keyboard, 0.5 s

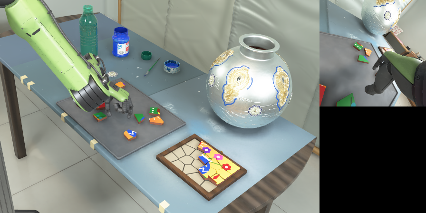R -82 880 1173, 4 99 -12, 99 -6 -13, 38, tips 15 11 124, 15 83 125, 7 44 74, -10 40 66. Base. Camera 932, 5 58 81, 100 -8 0

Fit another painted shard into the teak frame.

> r1 w1 B 0 0 9.5
